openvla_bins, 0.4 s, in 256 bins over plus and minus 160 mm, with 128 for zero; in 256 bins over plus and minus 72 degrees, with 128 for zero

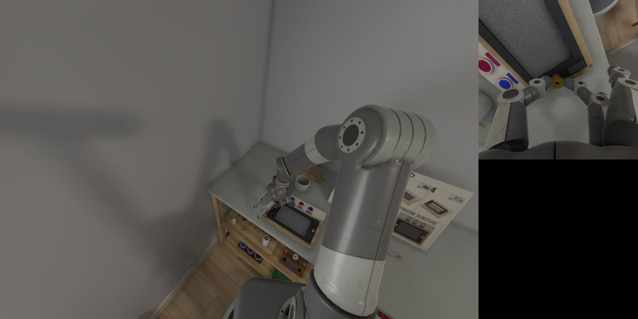R 183 230 861, -3 74 67, -95 19 -25, 19, tips 0 -24 175, 30 98 175, 0 19 177, -30 95 176. Base. Camera 807, 0 -73 -68

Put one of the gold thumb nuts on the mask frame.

128 130 130 128 128 128 8 128 128 128 128 128 128 128 128 128 128 128 128 128 128 128
